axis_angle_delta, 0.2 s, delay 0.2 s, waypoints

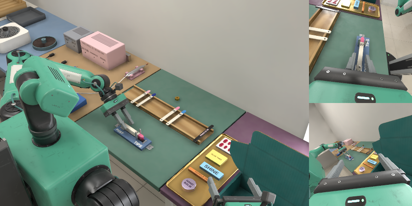R 342 -439 241, 60 79 -14, 76 -61 -22, 110. L 442 117 49, -1 -76 -65, -100 0 2, 29. Base. Camera -228 -728 1030, 54 55 -63, 70 -72 -3

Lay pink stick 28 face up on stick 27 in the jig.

right position: 0.0 0.0 0.0
left position: 0.0 0.0 0.4; rotation: -0.97 0.25 0.03 0.4; gripper: 3.0
base: 0.0 0.0 0.0
